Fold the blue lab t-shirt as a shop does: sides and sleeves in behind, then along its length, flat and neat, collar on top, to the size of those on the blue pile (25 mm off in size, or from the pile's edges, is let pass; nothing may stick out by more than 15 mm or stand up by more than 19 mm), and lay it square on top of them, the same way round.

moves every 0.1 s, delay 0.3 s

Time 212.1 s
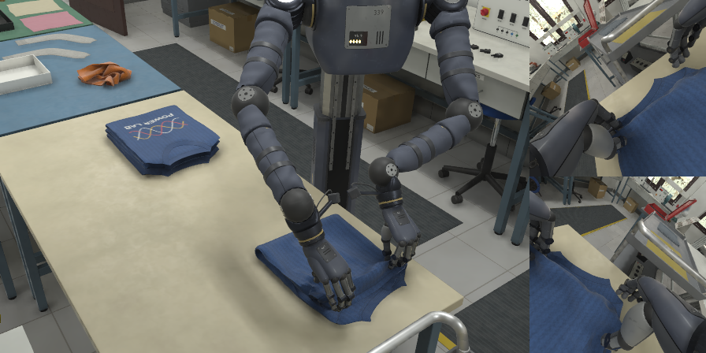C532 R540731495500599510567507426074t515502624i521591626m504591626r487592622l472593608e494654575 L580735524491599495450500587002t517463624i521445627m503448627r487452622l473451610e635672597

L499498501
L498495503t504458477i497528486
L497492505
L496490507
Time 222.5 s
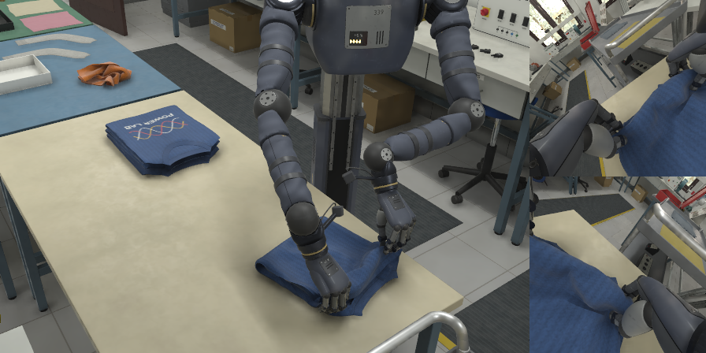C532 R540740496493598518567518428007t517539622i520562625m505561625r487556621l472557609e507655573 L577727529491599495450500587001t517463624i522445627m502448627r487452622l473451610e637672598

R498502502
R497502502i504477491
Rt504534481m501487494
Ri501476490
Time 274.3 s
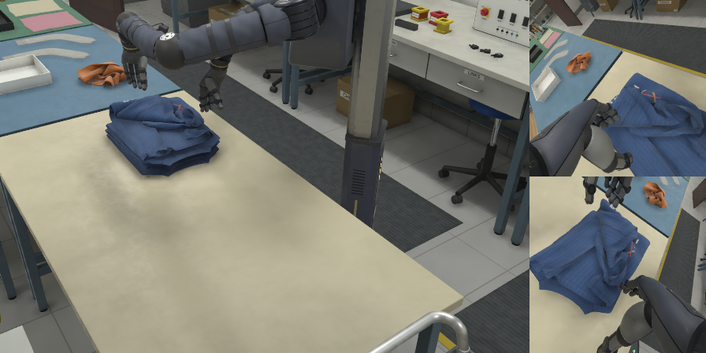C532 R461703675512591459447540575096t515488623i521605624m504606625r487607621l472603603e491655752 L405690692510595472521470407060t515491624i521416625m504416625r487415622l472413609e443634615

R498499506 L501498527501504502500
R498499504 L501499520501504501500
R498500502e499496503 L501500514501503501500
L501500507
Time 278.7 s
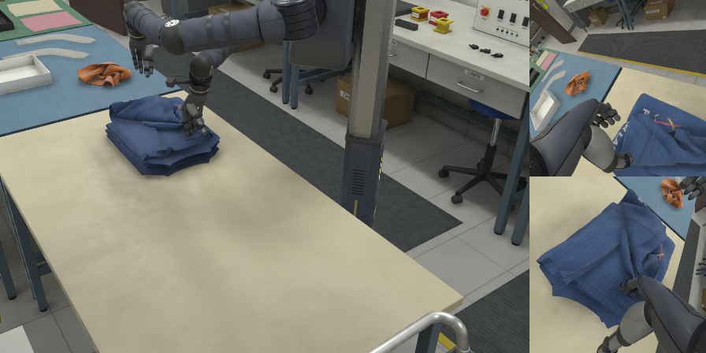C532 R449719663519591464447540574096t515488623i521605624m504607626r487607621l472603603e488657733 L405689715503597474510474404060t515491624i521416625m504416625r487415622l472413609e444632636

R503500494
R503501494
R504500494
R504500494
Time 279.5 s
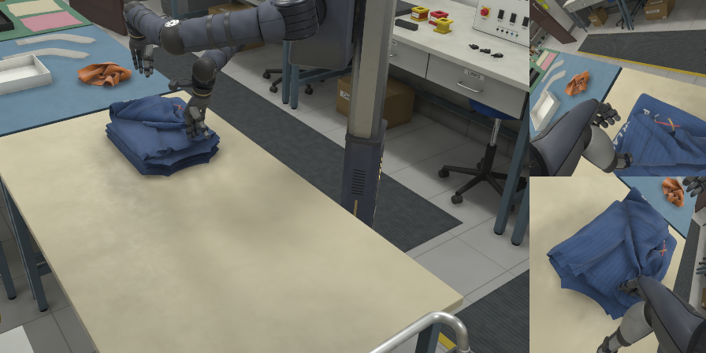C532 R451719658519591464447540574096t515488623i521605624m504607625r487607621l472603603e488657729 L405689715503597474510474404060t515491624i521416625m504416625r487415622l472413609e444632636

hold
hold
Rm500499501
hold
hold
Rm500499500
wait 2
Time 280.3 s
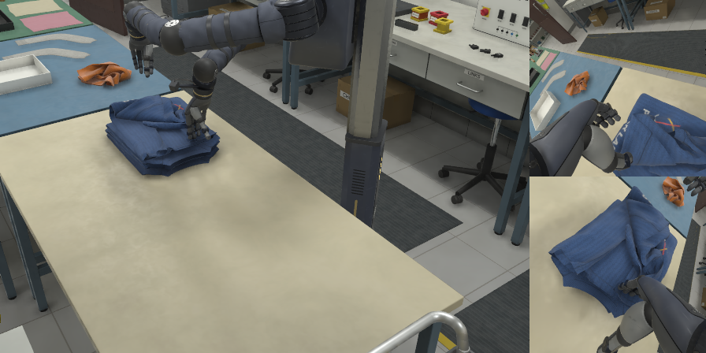C532 R452719657519592464447540574096t515488623i521605624m504606626r487607621l472603603e488658729 L405689715503597474510474404060t515491624i521416625m504416625r487415622l472413609e444632636

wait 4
R503498497t500504501i500496501m500496499r500495500l500497502
R505495495t500511501i500488501m500488499r500487500l500491505
R506490496t500511501i500487501m500488500l500491505
R506485501501500501500t500513500i500489500m500487500r500488500l500491504
R509481509502501503500t500512500i500490500m500488501r500489500l500491503e496493511
R512480515503501504500t500506500i500498500m500498500r500493500l500496501e496493517
R514486521503501503500t501520500i500490500m500494500r500493500l500494500e499496520
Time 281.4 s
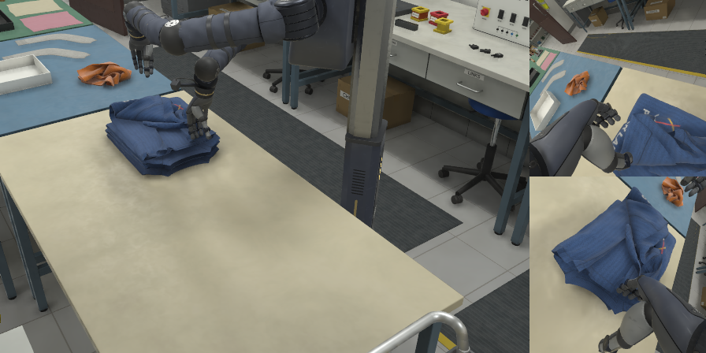C532 R453717655519591464447540574083t515497624i521594626m504596625r488596621l472596607e488657728 L405689715503597474510474404060t515491624i521416625m504416625r487415622l472413609e444632636

R514492524503501502500t500503500i500499500m500499500r500498500l500499500
R514496526503501502500t501517498i500491499m500493499
R514498526503501502500t499493500i500501500m500499500
R514499526502501502500
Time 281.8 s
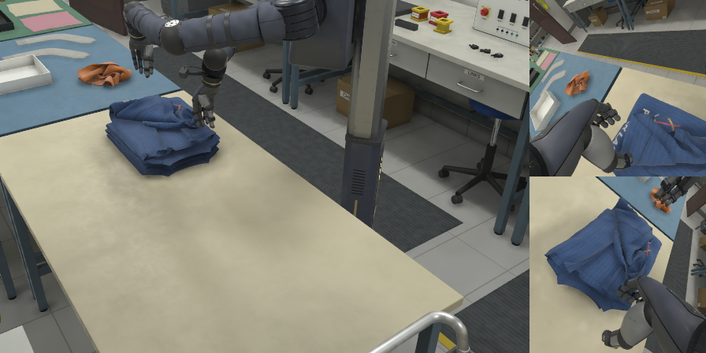C532 R458710661514594468446535577063t515509625i521587626m504588625r488586621l472588609e487655735 L405689715503597474510474404060t515491624i521416625m504416625r487415622l472413609e444632636

R513499527502501502500
R513499528502501502500t500496500e505498525
R512500527502501501500
R510500523502501501500
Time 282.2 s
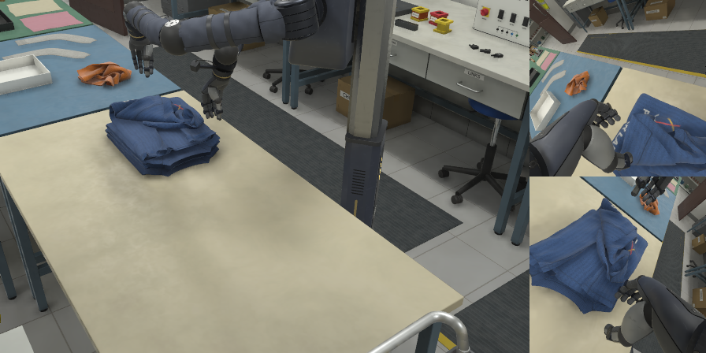C532 R464708673510595471446530579055t515513625i521583626m504584625r488585621l472587609e489656745 L405689715503597474510474404060t515491624i521416625m504416625r487415622l472413609e444632636

R508500519
R506500515501500501500
R504500510
R502500505501500500500
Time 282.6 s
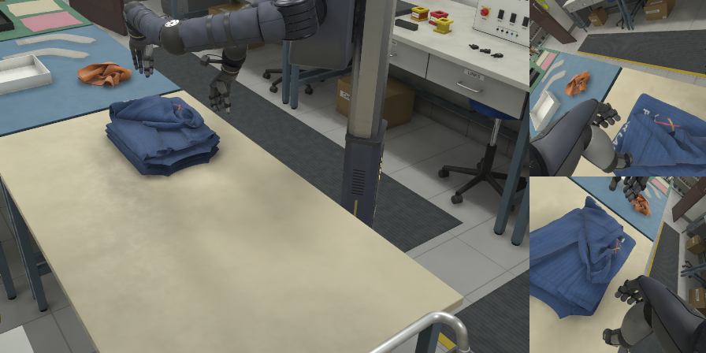C532 R469708684507596473447526580060t515509625i521584626m504584625r488585621l472587609e492656755 L405689715503597474510474404060t515491624i521416625m504416625r487415622l472413609e444632636

hold
hold
hold
L502502502499500500500t500498500i500501500r500505500l500505500
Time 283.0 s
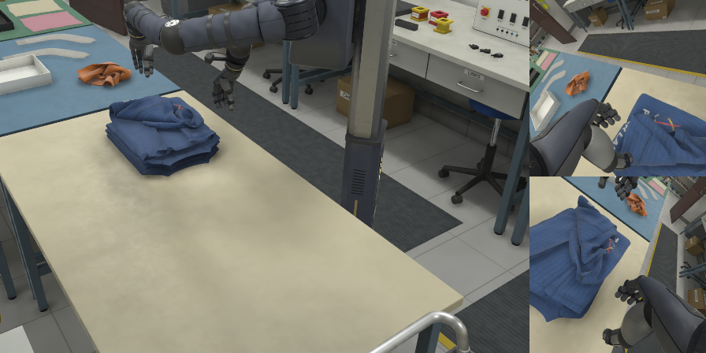C532 R471708689506596474446525581060t515509625i521584626m504584625r488585621l472587609e494656759 L405689715503597474510474404060t515491624i521416625m504416625r487415622l472413609e444632636

L503504505t501488500i500506500m500503500
L504507509498501500500t500496500i500503500r500503500l500502500
L505509511497501500500t500489499i500506500m500504500r500502500l500501500
L506512513495501500500t501477495i500513498m500509499
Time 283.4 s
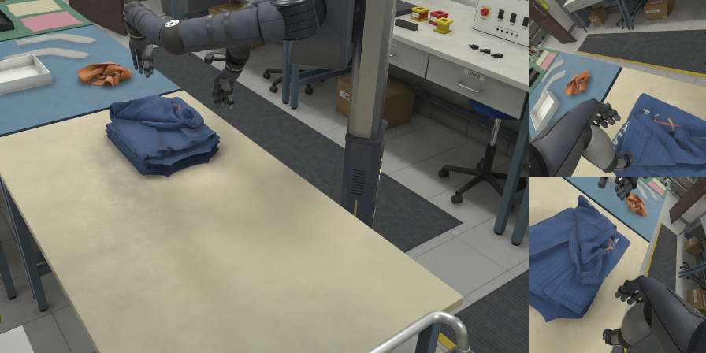C532 R470708689507597475446525581060t515509625i521584626m504584625r488585621l472587609e494656759 L405690715503596474510473404060t515490624i521416625m504416625r487416622l472415609e444633636

L506515514495501499500t500502500i500501500m500502500l500501500
L506518513495502499500i500496500
L505519511494502500500
L504520507495501500500i500497500
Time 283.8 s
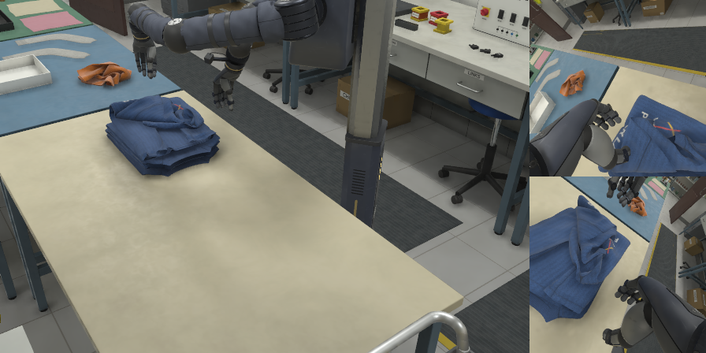C532 R470708689507597475446525581060t515509625i521584626m504584625r488585621l472587609e494656759 L407693719502595469509469405039t515477623i521424625m504421625r487420622l472418609e445633643

L502521504496501500500
L501522502
L500522501t500501500
L500519500
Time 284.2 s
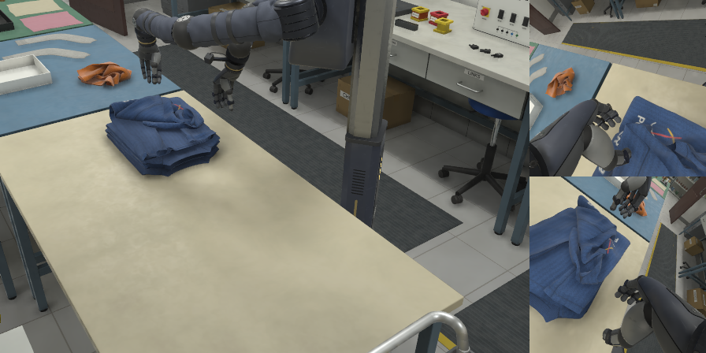C532 R470708689507597475446525581060t515509625i521584626m504584625r488585621l472587609e494656759 L410701724503592461506461408049t515485624i521421625m504421625r487420622l472418609e450635655

L500515500
L500511500
L500508500
hold
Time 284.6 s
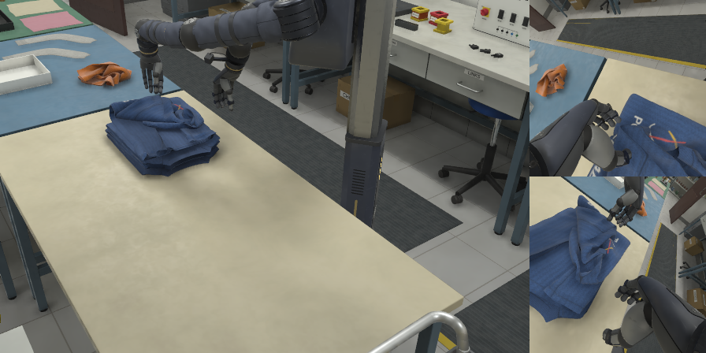C532 R470708689507597475446525581060t515509625i521584626m504584625r488585621l472587609e494656759 L410711724503591460506460409050t515485624i521421625m504421625r487420622l472418609e454639661

L500501500
hold
hold
L500501499498500500500
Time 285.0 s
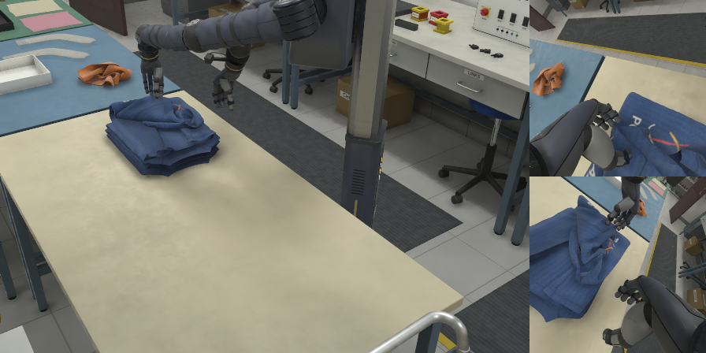C532 R471708689507597475446525581060t515509625i521584626m504584625r488585621l472587609e494656759 L410714724502591460506460409050t515486624i521421625m504421625r487420622l472418609e456640663

L500502498496500500500
L501501497495500500500
L501500495496500500500
L500500494497500500500
L500500493498500500500
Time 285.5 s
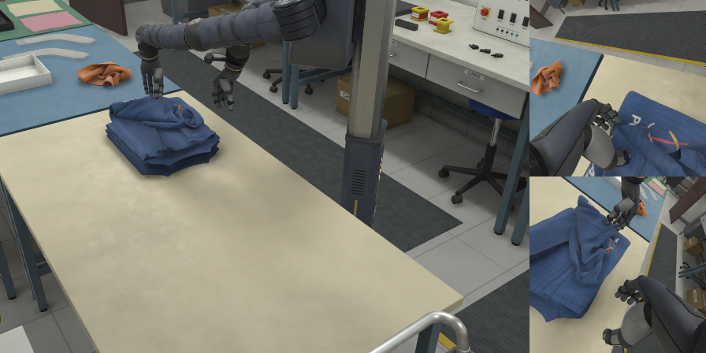C532 R470708689507597475446525581060t515509625i521584626m504584625r488585621l472587609e494656759 L410715723503590457506457410050t515486624i521421625m504421625r487420622l472418609e457640665

L501500493498500500500
L501500493
L501500495499500499500
L500500497
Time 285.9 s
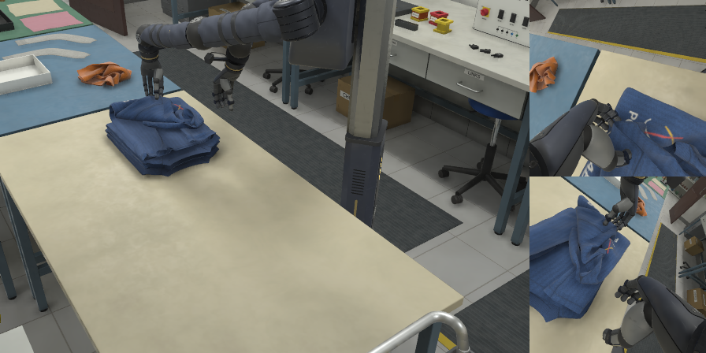C532 R471708689507597475446525581060t515509625i521584626m504584625r488585621l472587609e494656759 L410715721503588453506453412050t515486624i521421625m504421625r487420622l472418609e457640665

L500500499
hold
hold
hold
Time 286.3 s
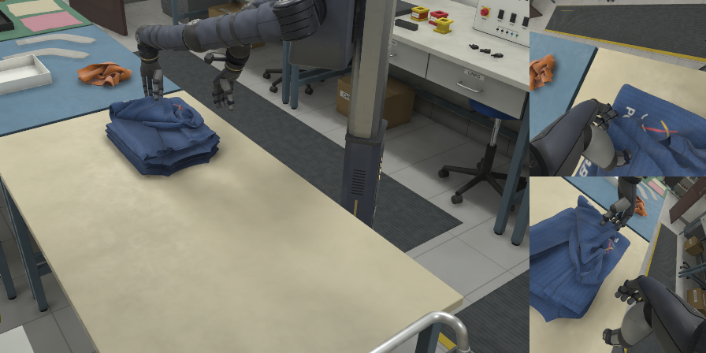C532 R470708689507597475446525581060t515509625i521584626m504584625r488585621l472587609e494656759 L410715719503587451505451413050t515486624i521421625m504421625r487420622l472418609e456640663

Lt500497500i500502500m500503500r500503500l500502500
L501500501t500495500i500505500m500505500r500505500l500505500
L501500502m500505500r500505500
Lt500496500i500505500m500505500r500506500l500505500
L500500501t500496500i500504500m500505500r500506500l500505500
L500500501i500504500m500505500r500506500l500505500
L500500502t500496500i500504500m500505500r500506500l500505500
